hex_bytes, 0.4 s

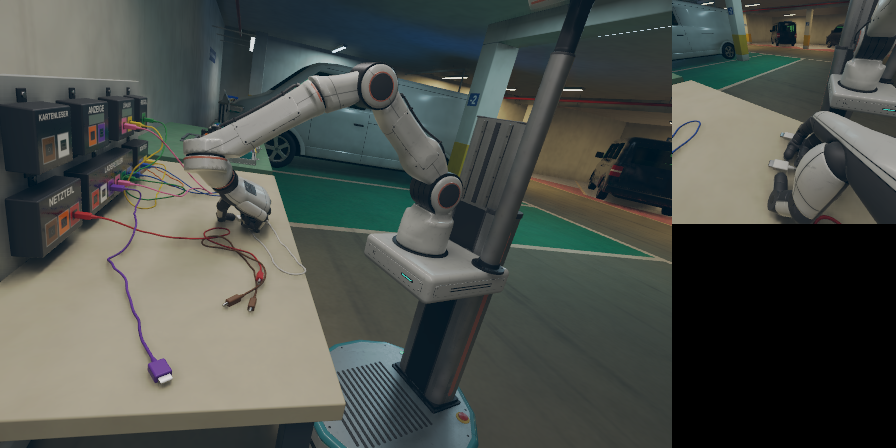R -211 362 959, -26 84 47, 88 1 48, 14, tips 25 41 154, 25 92 155, 9 62 105, -14 57 93, -30 56 85. Base. Camera 1210, 6 31 95, 98 -18 0

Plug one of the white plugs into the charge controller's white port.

7FB7FB810800800800F167FE8367F880E7C0802800800800800800800800800800800800800
